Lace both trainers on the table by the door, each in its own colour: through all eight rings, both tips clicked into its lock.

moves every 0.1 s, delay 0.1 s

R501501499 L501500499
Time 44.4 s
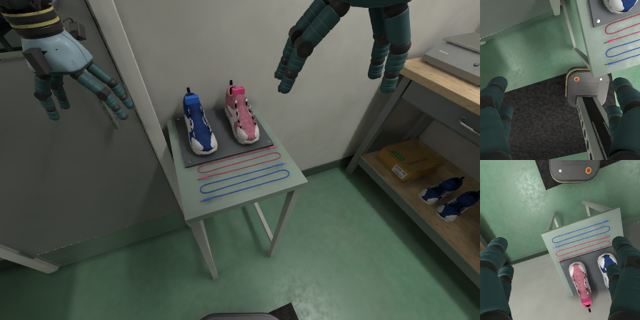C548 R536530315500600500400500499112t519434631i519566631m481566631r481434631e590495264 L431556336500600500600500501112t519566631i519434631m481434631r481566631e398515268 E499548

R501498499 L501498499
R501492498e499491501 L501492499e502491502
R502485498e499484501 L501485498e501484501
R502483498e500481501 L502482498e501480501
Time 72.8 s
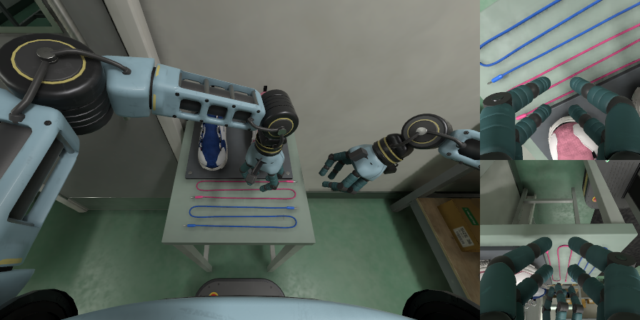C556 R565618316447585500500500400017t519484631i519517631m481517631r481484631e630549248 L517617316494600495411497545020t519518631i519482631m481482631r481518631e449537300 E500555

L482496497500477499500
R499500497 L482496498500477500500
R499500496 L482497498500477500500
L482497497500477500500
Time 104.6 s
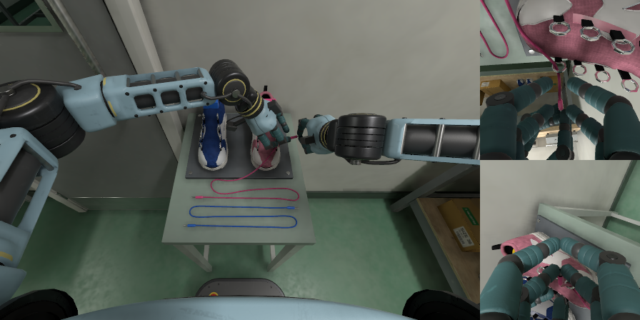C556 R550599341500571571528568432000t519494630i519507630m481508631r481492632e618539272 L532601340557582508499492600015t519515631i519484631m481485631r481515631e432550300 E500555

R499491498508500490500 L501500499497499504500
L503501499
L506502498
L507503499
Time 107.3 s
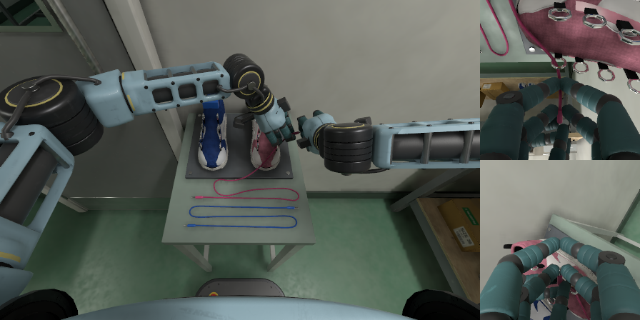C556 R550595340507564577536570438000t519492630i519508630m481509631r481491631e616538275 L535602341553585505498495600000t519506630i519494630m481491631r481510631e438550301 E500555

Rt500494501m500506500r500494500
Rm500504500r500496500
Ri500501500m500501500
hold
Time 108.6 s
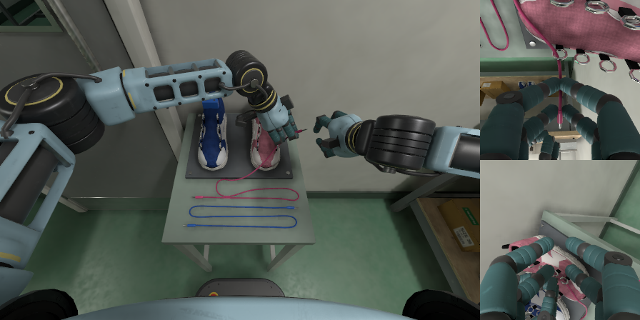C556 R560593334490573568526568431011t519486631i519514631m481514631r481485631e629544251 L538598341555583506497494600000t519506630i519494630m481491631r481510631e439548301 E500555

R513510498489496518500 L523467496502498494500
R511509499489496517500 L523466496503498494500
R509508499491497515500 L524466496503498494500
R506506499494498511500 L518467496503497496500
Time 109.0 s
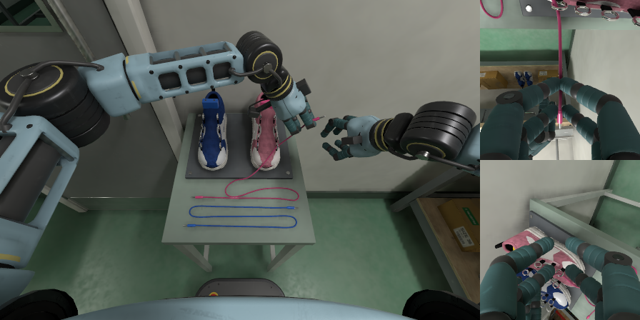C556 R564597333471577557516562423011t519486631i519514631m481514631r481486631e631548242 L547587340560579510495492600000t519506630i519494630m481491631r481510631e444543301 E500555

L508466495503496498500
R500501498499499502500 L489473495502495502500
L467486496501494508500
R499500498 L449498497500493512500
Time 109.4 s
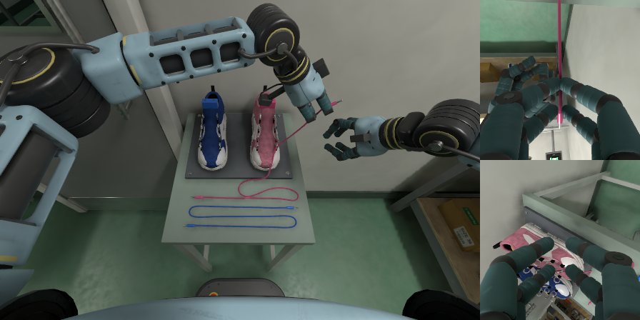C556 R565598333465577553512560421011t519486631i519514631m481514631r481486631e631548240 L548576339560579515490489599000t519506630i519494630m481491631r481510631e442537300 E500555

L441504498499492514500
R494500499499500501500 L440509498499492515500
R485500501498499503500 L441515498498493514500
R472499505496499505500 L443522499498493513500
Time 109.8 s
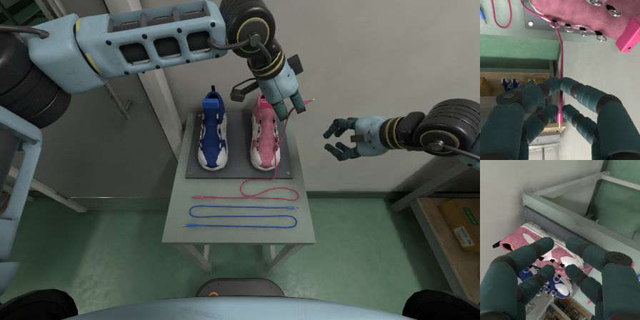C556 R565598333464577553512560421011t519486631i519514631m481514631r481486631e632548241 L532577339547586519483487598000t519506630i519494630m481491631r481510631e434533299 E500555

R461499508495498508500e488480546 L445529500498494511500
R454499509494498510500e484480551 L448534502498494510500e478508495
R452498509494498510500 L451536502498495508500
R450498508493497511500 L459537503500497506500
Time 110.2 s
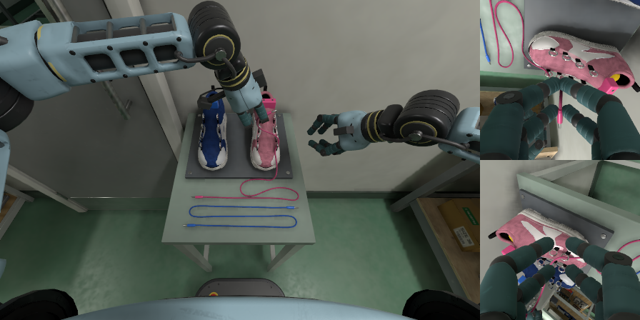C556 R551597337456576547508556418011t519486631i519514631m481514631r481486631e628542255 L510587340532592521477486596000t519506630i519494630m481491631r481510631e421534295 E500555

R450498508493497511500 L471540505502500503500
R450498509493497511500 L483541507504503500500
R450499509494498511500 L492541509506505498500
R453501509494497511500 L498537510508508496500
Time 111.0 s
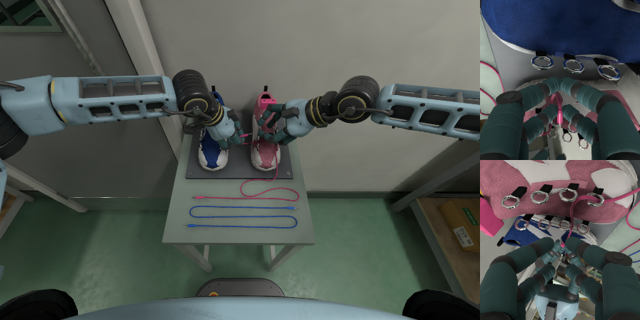C556 R521599343433568530501542409011t519486631i519514631m481514631r481486631e616543277 L502612347538588528488475596000t519506630i519494630m481491631r481510631e415547294 E500555

R498517501495498509500 L508511505510512497500
R499512500497499506500 L506507503507509498500
hold
L501501499502502499500
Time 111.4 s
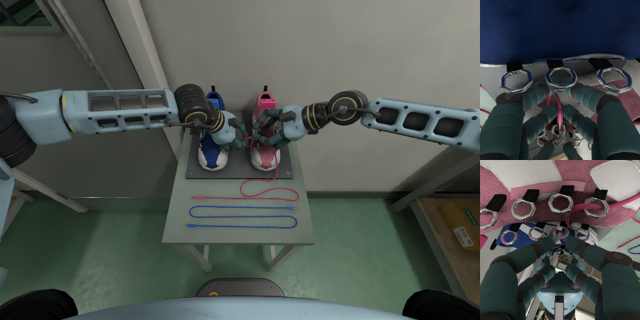C556 R519604344426562525499536407011t519486631i519514631m481514631r481486631e615549277 L505616349545584531500465594000t519506630i519494630m481491631r481510631e414550294 E500555

hold
hold
hold
R500502498 L500502497500501498500
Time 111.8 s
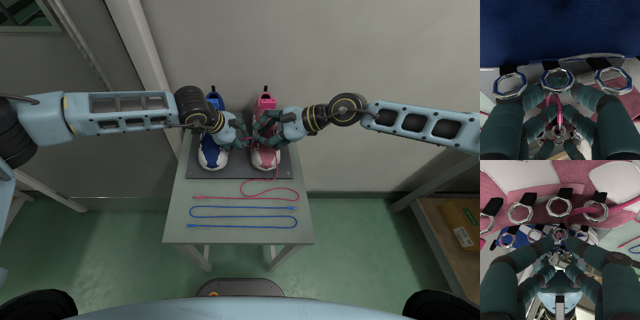C556 R520604345426562525499536407011t519486631i519514631m481514631r481486631e615549277 L505616350546583532501464593000t519506630i519494630m481491631r481510631e414550294 E500555

L501502497500502497500
R499503499 L503501497500501497500
R499503499 L506499497
R499503499 L508498496500500499500
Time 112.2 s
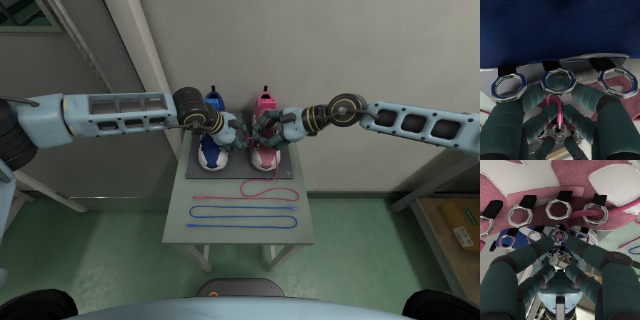C556 R520605345426562525499536407011t519486631i519514631m481514631r481486631e615550278 L506616349549582531501464593000t519506630i519494630m481491631r481510631e414551293 E500555

L508497496e512499506
R500502498 L508497496e512498506
R500503499 L508497496e511501505
L507498496
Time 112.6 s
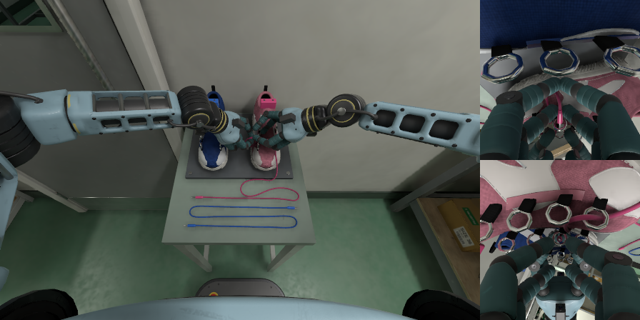C556 R520605345426562525499536407011t519486631i519514631m481514631r481486631e615550278 L509614349549581531501464593000t519506630i519494630m481491631r481510631e416550294 E500555

R499502499 L506499496
R499502498 L503499497
hold
hold
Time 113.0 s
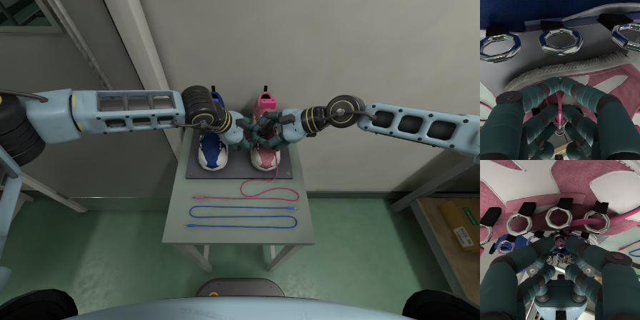C556 R520606345426562525499536407011t519486631i519514631m481514631r481486631e615551278 L511614348549581531501464593000t519506630i519494630m481491631r481510631e417550295 E500555

hold
Rt500505500i500495500m500495500r500505500
R499499498
R499499498500499500500t500505500m500495500r500505500
Rt500506500i500495500m500495500r500505500
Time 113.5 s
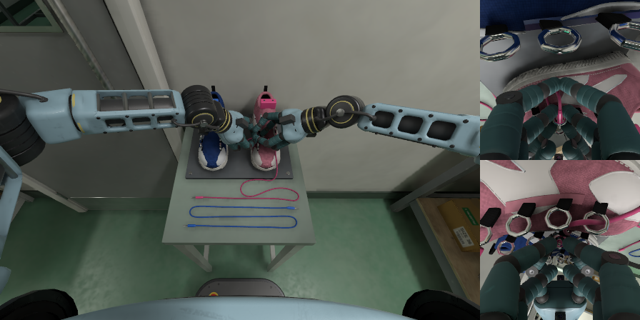C556 R520606345426562525499536407003t519491631i519510631m481510631r481491631e615551278 L511614348549581531501464593000t519506630i519494630m481491631r481510631e417550295 E500555

Rt500505500i500495500m500495500r500505500
R500501498500500499500t500501499i500498499m500499499r500501499
Rt500503498i500495497m500496498r500504498
hold
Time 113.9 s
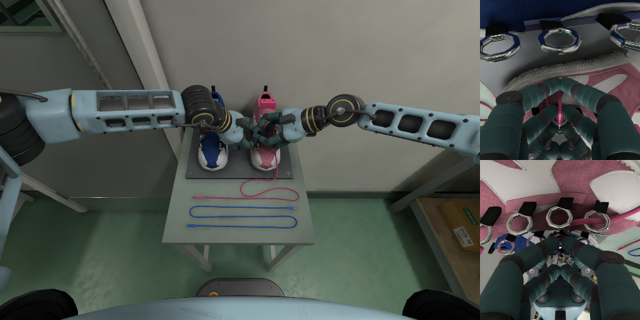C556 R520606345426562524500536407001t519492631i519509631m481507631r481493631e614551278 L511614348549581531501464593000t519506630i519494630m481491631r481510631e417550295 E500555

Rt500505498i500493497m500494498r500505498
Ri500494498
Lt500499499i500504498m500507497r500493497
Lt500505500i500496500m500500499r500500499
Lt500508501i500492501m500495500r500505500
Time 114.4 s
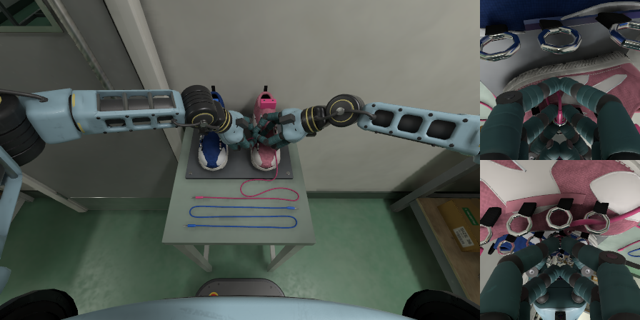C556 R520606345426562524500536407000t519493631i519508631m481506631r481493631e614551278 L511614348549581531501464593000t519507630i519494630m481491631r481510631e417550295 E500555

Lt500508501i500492501m500494500r500505500
Lm500494500r500505500
Lm500497500r500503500
Lr500501500
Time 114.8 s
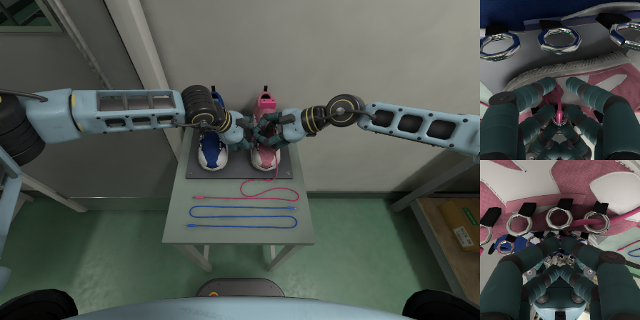C556 R520606345426562524500536407000t519493631i519509631m481506631r481493631e614551278 L511614348549581531501464593012t519515631i519487631m481486631r481514631e417550295 E500555

Li500499500
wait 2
L498500497
R500500498 L497499497
R502499498 L495498497
R505498497 L494498496
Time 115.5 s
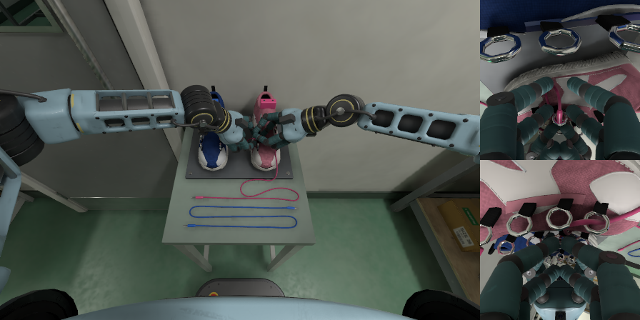C556 R520606345426562524500536407000t519493631i519509631m481506631r481493631e615551278 L510614348549581531501464593014t519515631i519485631m481484631r481515631e416550294 E500555

R509496496 L493497496
R512494495502499500500 L493497496
R516492493506498498500 L493497496
R518492491511496497500 L492496496
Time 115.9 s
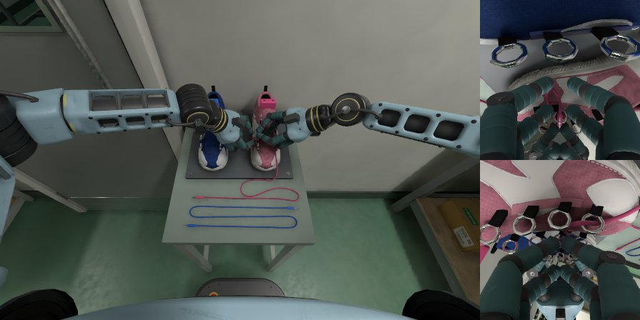C556 R523605345426562525500537407000t519493631i519509631m481506631r481493631e618550275 L508613348549581531501464593014t519515631i519485631m481484631r481515631e414549293 E500555

R520491491515494495500 L491495496500501499500
R519491490518492495500 L491494496500501497500
R519491490520492494500 L491493496499502496500
R519491490520492494500 L491492496499502496500
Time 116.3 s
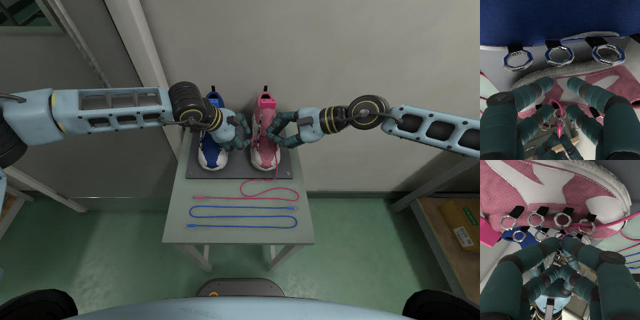C556 R529602343427561530507551414000t519493631i519509631m481506631r481493631e621550269 L506611347551581531501464593014t519515631i519485631m481484631r481515631e411549292 E500555

R519491490520492494500 L491490495498503495500
R518491490520491495500 L492489495498503494500
R513493491520492498500 L495488495498503493500
R508495493520492502500 L500488495498503493500
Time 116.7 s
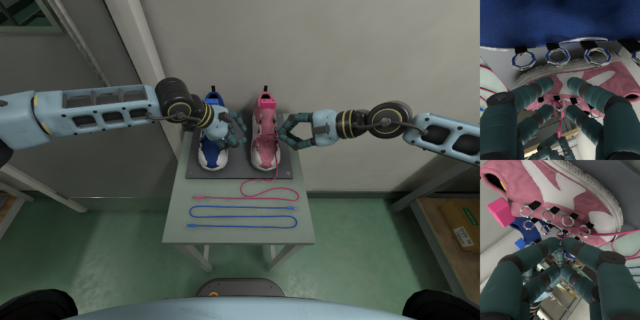C556 R537598340427557538521571433000t519493631i519509631m481506631r481493631e627551258 L502607346557578527502466594014t519515631i519485631m481484631r481515631e406550289 E500555

R503498495519493506500 L506487496499503492500
R500500498519494509500 L511487497498504492500
R497501499518494512500 L515487497498504492500
R495503500518494513500 L516487497498504492500
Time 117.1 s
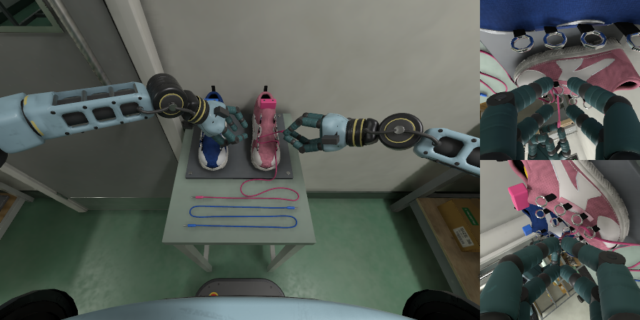C556 R538597339420542543520586453000t519493631i519509631m481506631r481493631e629555253 L505602346565572523503468595014t519515631i519485631m481484631r481515631e406551288 E500555

R494503500518495513500 L517487497498504492500
R493503501518495514500 L517487496498504492500
R492502500517495515500 L517487496498503492500
R493503501517495515500e484540509 L517487496499503491500
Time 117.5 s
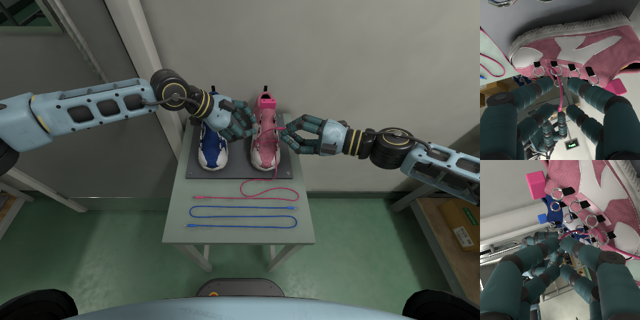C556 R536597340412520544508596473000t519493631i519509631m481506631r481493631e627566252 L511597345573566517504470595014t519515631i519485631m481484631r481515631e408553290 E500555

R493503500518495515500 L517487497498503491500
R493503500518495514500 L516487497498504492500
R492503501517495514500 L517487497498504492500
R492503501517495514500 L516487497499504492500
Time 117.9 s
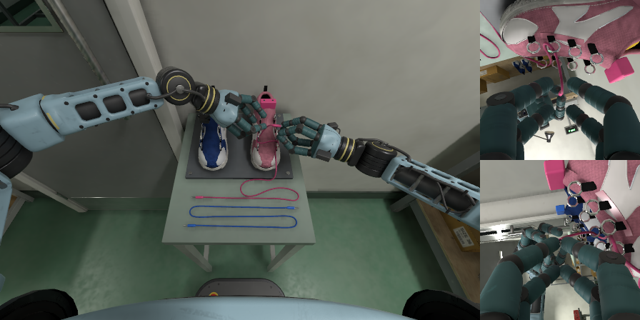C556 R533597340408495539492599493000t519493631i519509631m481506631r481493631e621578253 L518592344580559513506472596014t519515631i519485631m481484631r481515631e411556291 E500555

R493503500515496513500 L515489497499503493500
R494502499512497510500 L512492497499502494500
R496501499507498506500 L509496498
L507501498
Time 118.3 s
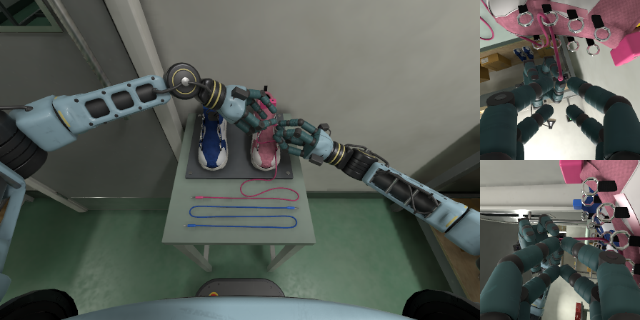C556 R531597341408476532478597509000t519493631i519509631m481506631r481493631e615587256 L523588344585553509507473596014t519515631i519485631m481484631r481515631e413558292 E500555

L506505499
L505506499
L505506499
L504505498
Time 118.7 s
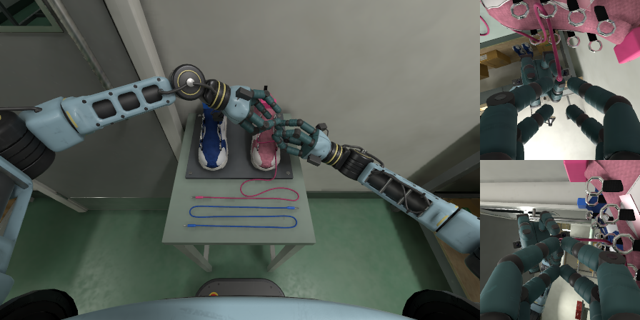C556 R531597341409474531476597510000t519493631i519509631m481506631r481493631e615587256 L525590344585552509507473596014t519515631i519485631m481484631r481515631e415559293 E500555

hold
hold
hold
Lt500495500i500505500m500506500r500495500
L499500499501498499500
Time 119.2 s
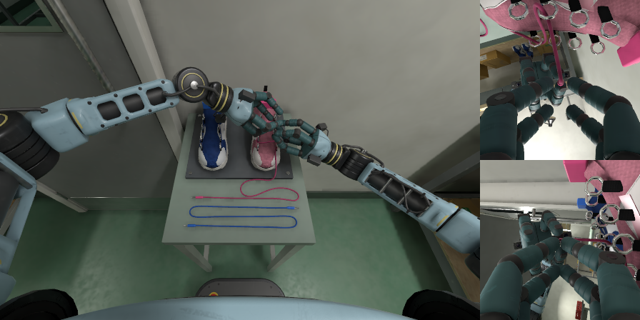C556 R531597341409474531476597510000t519493631i519509631m481506631r481493631e615587256 L526591344585552509507473596014t519515631i519485631m481485631r481515631e416559293 E500555

Lt500495500i500505500r500495500
Lt500495500i500505500m500506500r500495500
Lt500495500i500503500m500506500r500495500
L499500497t500500499i500500499r500495500
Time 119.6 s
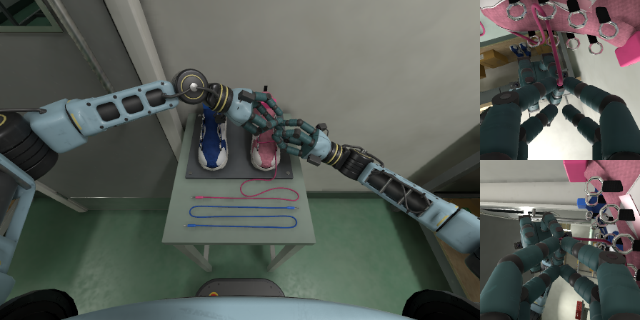C556 R531597341409474531476597510000t519493631i519509631m481506631r481493631e615587256 L526591345585551510505472596004t519510632i519489632m481491631r481509631e415559293 E500555

Lt500498499i500503499m500501499r500499500
Lt500495498i500509497m500505497r500495498
Lt500492497i500513495m500510495r500491495
Rt500503500m500497499r500504499 Lt500492497
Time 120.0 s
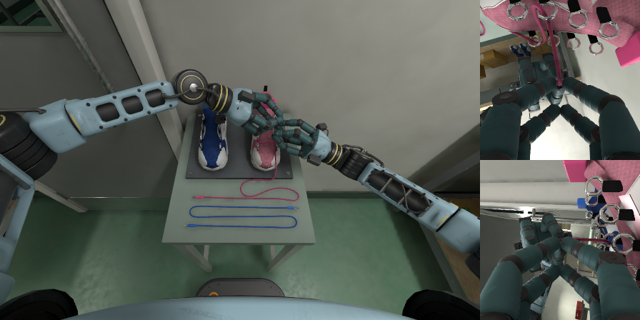C556 R531597341409474531476597510000t519493631i519509631m481506631r481493631e615587256 L526591344585551510505472596003t519509631i519490632m481494631r481507631e415559293 E500555

Rt500501500i500498500m500499500r500501500
Rt500499500i500501500m500501500r500499500
Rt500497499i500503500m500503500r500497500
Rt500495499i500505499m500505499r500495499
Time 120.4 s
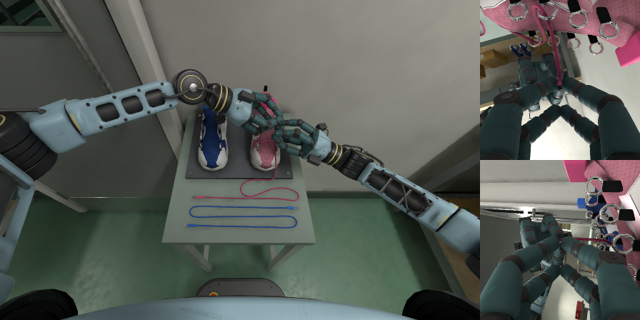C556 R531597341409474531476597510002t519492632i519510632m481507631r481492631e615587256 L526591344585551510505472596002t519508631i519490631m481495631r481507630e415559293 E500555

Rt500494500i500506500m500506500r500495500
Rt500496500i500503500r500496500
Rr500497500 Lt500495498i500508497m500505498r500495498
Rr500498500 Lt500496499i500506498m500503499r500497499
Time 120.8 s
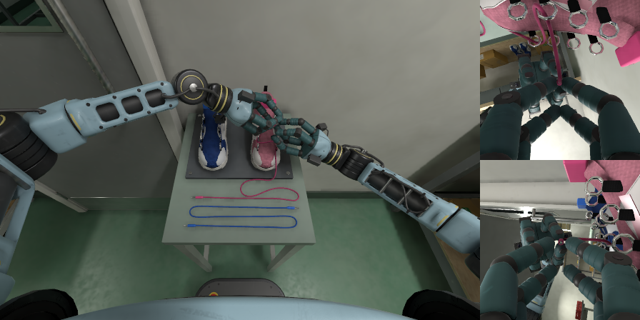C556 R531597341409474531476597510012t519486631i519514631m481513631r481488631e615587256 L526591344585551510505472596002t519508631i519490632m481495631r481507630e415559293 E500555

Rm500501500
R500500498 Lm500504498
R503501498 Li500507497
R507502498
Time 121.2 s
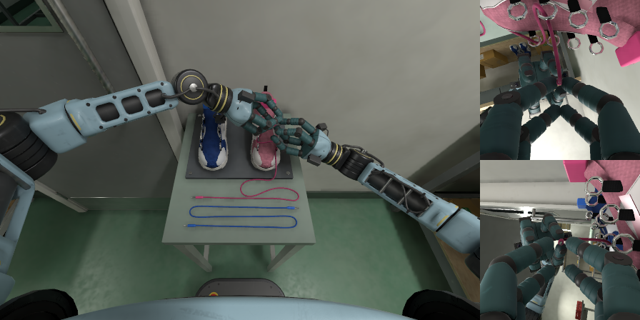C556 R531597341409474531476597510012t519486631i519514631m481514631r481486631e615587256 L526591344585551510505472596003t519509632i519490632m481494631r481507631e415559293 E500555

R511503500496501498500 L499501499502499501500
R514504503491503496500 L499502500504498502500
R513504506486505494500 L499503500506497504500
R510503507482506492500 L499503501508496505500e507491505
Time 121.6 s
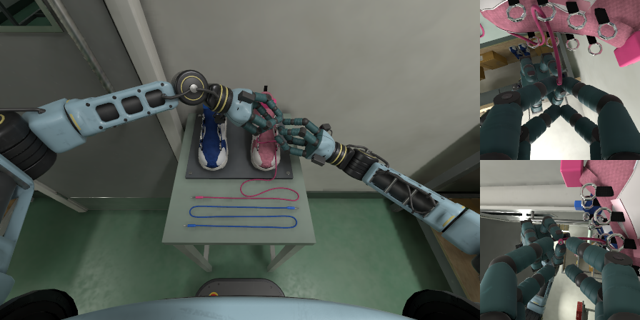C556 R535599342409479535479598504012t519486631i519514631m481514631r481486631e618584254 L526591345585552513504470595003t519509632i519490632m481494631r481507631e415558293 E500555

R508503508480506492500 L499503501509496505500
R507502508480506491500 L499504501509496505500
R507503509480507491500 L499504501509496505500
R506502509480507491500 L500504500509496505500
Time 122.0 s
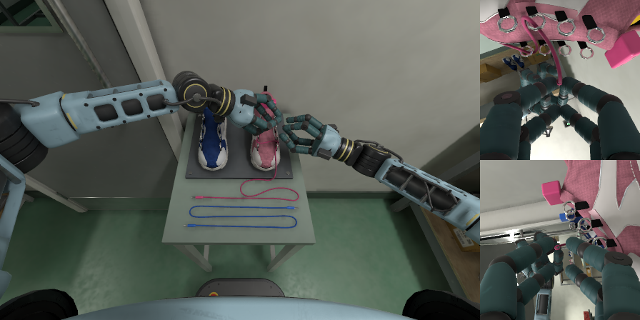C556 R538600346410498544489598482012t519486631i519514631m481514631r481486631e622576254 L526592346581555522502461592003t519509632i519490632m481494631r481507631e415552294 E500555

R506502509479507491500 L500504500509496505500
R506502509479506491500 L500505499509496505500
R506503509479507490500 L499507499509496505500
R506503509479507490500 L499508499508496505500e509496505
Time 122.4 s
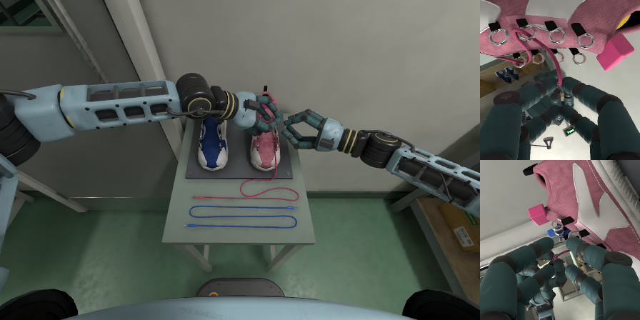C556 R540601349414516548496592461012t519486631i519514631m481514631r481486631e624569256 L526594348577557531500452588003t519509632i519490632m481494631r481507631e415549294 E500555

R506502509480507491500 L500509499507497504500e509498505
R506502510480507491500 L500510498506497503500e510502505
R505503509480507490500 L501510497504498502500
R502505507480507489500 L501511497
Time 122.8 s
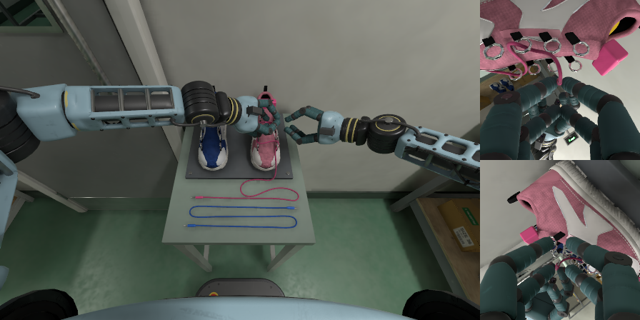C556 R542603353422540548501578438012t519486631i519514631m481514631r481486631e624555263 L525597349572557539499444583003t519509632i519490632m481494631r481507631e417549295 E500555

R498508503481509488500e482462533 L500510497502499501500e508504504
R495510500482510487500e478459534 L500510497e506507503
R494510498485509487500 L500509496
R494508497488508489500 L500508496501500500500
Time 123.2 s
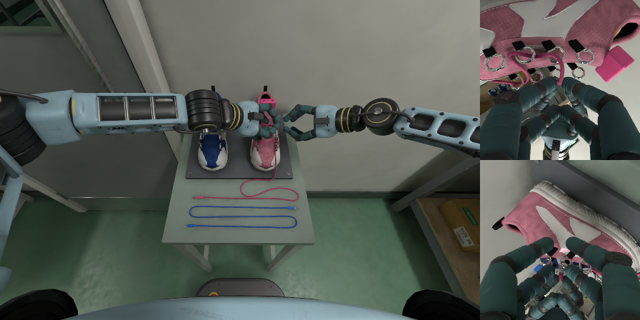C556 R542607355433560544504562422012t519486631i519514631m481514631r481486631e620541271 L526600349571557542499442581003t519509632i519490632m481494631r481507631e417551295 E500555

R496505497493505492500
hold
R499501498499501498500
hold
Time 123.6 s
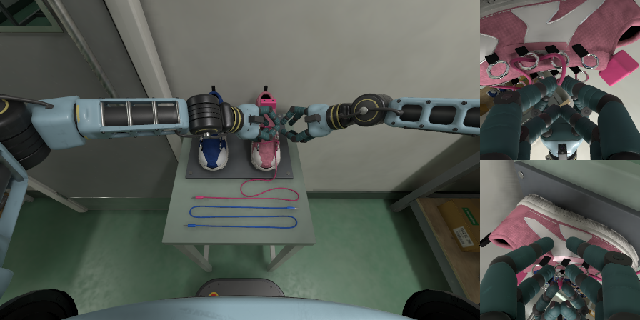C556 R541608355441568542504555417012t519486631i519514631m481514631r481486631e616535274 L526601349571557542499441581003t519509632i519490632m481494631r481507631e417553295 E500555

hold
R499501498500500501500 L500502497501499500500
R498502498500499502500 L501503498501498499500
R497503499500498503500 L504504498
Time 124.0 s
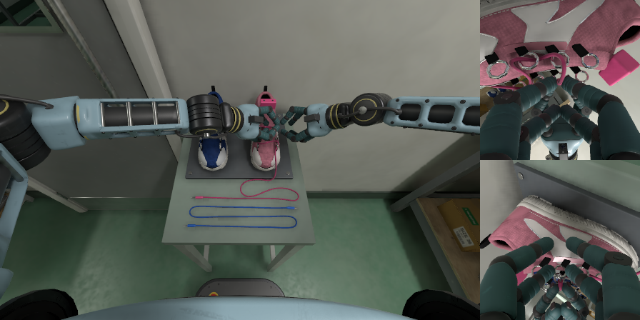C556 R541609355440568542504555416012t519486631i519514631m481514631r481486631e616536275 L526601349571556543498441581003t519509632i519490632m481494631r481507631e417554295 E500555

R497504500500498503500 L507505499
R496505500500498504500 L510506500
R497504501500498504500 L510506500
R497504500500498504500 L509505500
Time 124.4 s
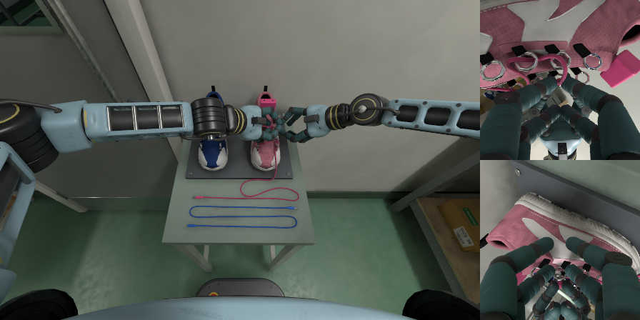C556 R540610356436566540504555416012t519486631i519514631m481514631r481486631e617541275 L529603350571556544497441580003t519509632i519490632m481494631r481507631e420556296 E500555

R497503500500498503500 L507504499
hold
hold
hold
